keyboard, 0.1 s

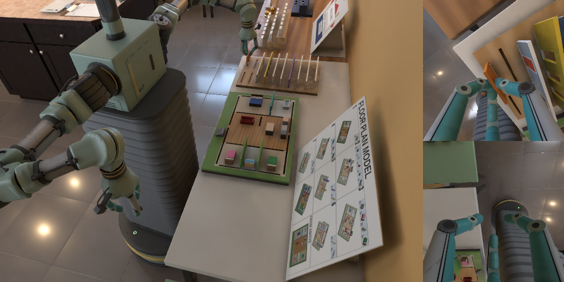R -281 717 488, 0 100 0, -68 0 73, 44, tips 0 -30 147, 26 15 147, -26 15 147. L 135 854 1524, 3 100 -1, 96 -3 -29, 1, tips 0 11 145, 5 -5 144, -5 -5 143. Base. Camera 928, -5 70 71, 100 8 0

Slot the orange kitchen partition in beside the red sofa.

L> r13 s8 z22
